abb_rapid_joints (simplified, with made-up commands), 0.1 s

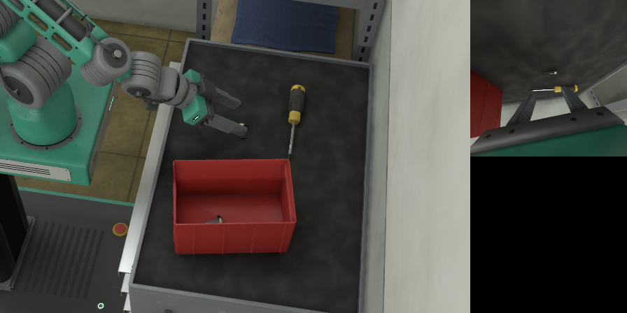R joints 21 -36 31 131 -29 9 -22, 492 12 77, 73 24 -64, -31 95 0, 64. Torso joints 515. Camera 554 -1046 1409, -3 58 -81, 99 13 6
MoveAbsJ [20.8,-35.6,30.8,131.3,-29.4,9.4,-22.2], v10, fine, tool0;
g_MoveTo 64.1;
Set_torso [514.8];

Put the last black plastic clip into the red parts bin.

MoveAbsJ [18.0,-35.7,32.3,132.6,-27.6,5.2,-22.0], v150, fine, tool0;
